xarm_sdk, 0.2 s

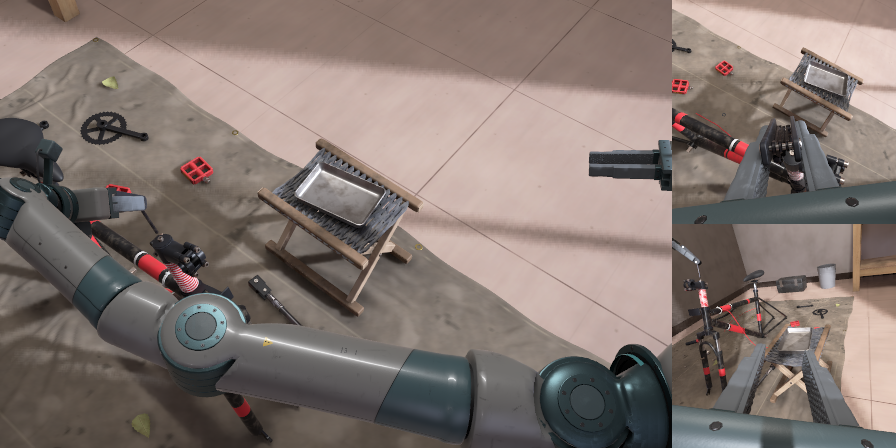R 649 -87 586, 33 91 -26, 85 -41 -33, 45. L 555 813 694, 57 -36 -74, -21 -93 29, 28. Camera -166 537 1596, 58 -7 -81, -11 -99 1
right.set_servo_cartesian([649.3, -87.2, 586.3, -128.0, -65.3, 15.1])
right.set_gripper_position(297)
left.set_servo_cartesian([554.5, 813.1, 693.7, 158.4, -37.0, 0.9])
left.set_gripper_position(188)

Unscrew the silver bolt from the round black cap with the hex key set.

right.set_servo_cartesian([649.4, -87.2, 586.2, -127.9, -65.3, 15.1])
left.set_servo_cartesian([554.3, 812.7, 690.2, 158.3, -37.0, 1.0])
left.set_gripper_position(0)
